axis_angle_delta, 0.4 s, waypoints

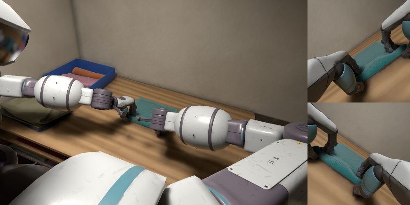R 693 -82 26, 20 5 -98, 98 7 20, 29, tips 22 33 153, 30 83 155, 6 83 154. L 704 101 27, 21 -6 -98, -96 15 -22, 29, tips 22 -34 153, 30 -83 155, 6 -82 154. Base. Camera 18 -248 683, 77 24 -58, 36 -93 9

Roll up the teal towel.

right position: 0.5 -0.1 0.2; rotation: 0.21 0.95 -0.22 0.1; gripper: 1.7; thumb: 0.0 0.5 0.1; index: 0.0 -0.8 0.0; middle: 0.0 -0.8 0.0
left position: 0.6 -0.1 0.0; rotation: 0.23 0.97 -0.04 0.5; gripper: 1.7; thumb: -0.1 -0.5 0.0; index: 0.0 0.8 0.0; middle: 0.0 0.7 0.0
base: 0.0 0.0 0.0
